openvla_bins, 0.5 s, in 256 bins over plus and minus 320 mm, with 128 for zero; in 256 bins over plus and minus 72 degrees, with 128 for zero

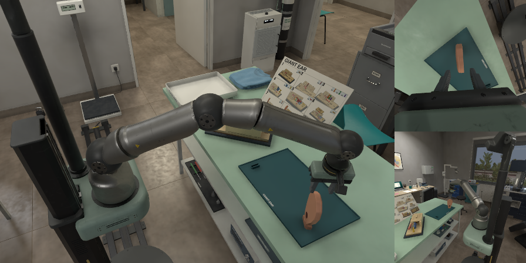R 394 182 895, 4 66 75, -99 -4 10, 47. Base. Camera 920, -2 -78 -63

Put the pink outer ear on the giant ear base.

128 131 129 159 130 125 108 128 128 128
